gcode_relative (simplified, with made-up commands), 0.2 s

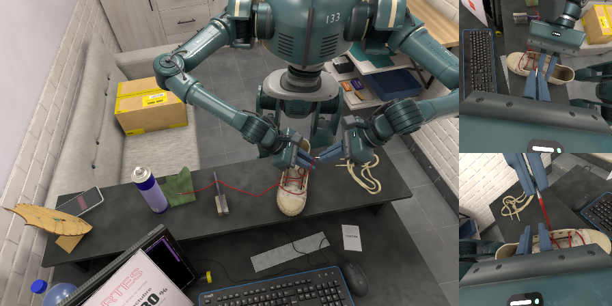R 442 43 93, -4 76 -65, 99 -7 -14, 14. L 470 71 167, 2 -65 -76, -100 -3 0, 2. Base. Camera 951 -30 785, -59 -19 -79, -20 98 -9

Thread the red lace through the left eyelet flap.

T1 G91 G1 X0.0 Y0.0 Z0.0 A0.0 B0.0 C0.0 S13.8
T2 G91 G1 X-0.3 Y-1.0 Z22.8 A6.5 B-2.5 C0.8 S0.0
